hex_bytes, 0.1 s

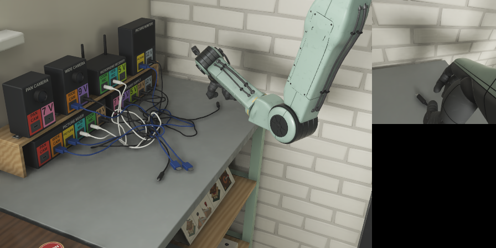R 134 649 1470, -21 87 44, 89 -1 45, 10, tips 23 35 129, 23 77 131, 8 52 89, -13 48 80. Base. Camera 707, 1 46 89, 100 -2 0

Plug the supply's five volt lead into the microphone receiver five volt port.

7EE80480175E82A900E98800800800800800800800800800800800800800800800
